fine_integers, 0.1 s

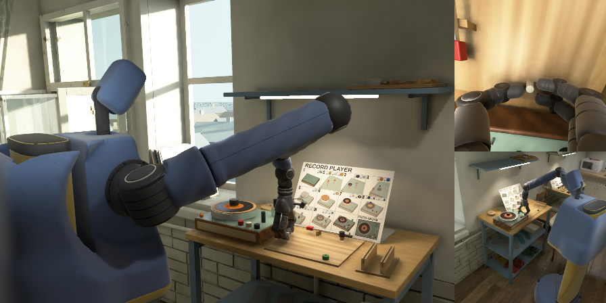R 760 -54 22, 0 0 -100, -94 -34 0, 19, tips 0 -22 159, 15 20 160, -15 20 160. Base. Camera -401 -1168 623, 61 78 -15, 78 -62 -3
75984,-5436,2183,25716,-18005,83,1894,0,-2167,15879,1517,1990,16014,-1517,1964,16029,0,0,0

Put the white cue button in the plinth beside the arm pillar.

75974,-5456,2154,25728,-18013,92,1550,0,-1867,15879,1517,1690,16014,-1517,1664,16029,2,4,-1
